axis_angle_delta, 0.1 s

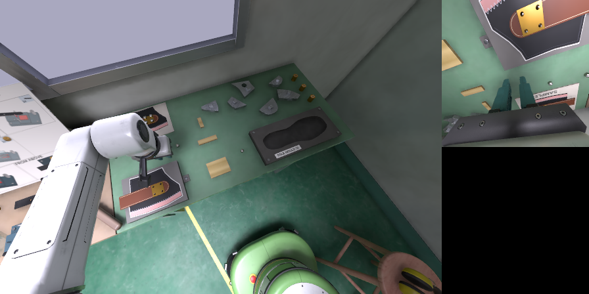R 728 287 80, 18 -4 -98, 16 99 -1, 21. Base. Head -22 67. Camera 496 173 552, 36 -15 -92, -38 -93 0

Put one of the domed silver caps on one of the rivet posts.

position: 4.2 -3.0 -0.1; rotation: -0.15 -0.77 -0.62 6.5
base: 0.0 0.0 0.0
head: 0.1 0.0
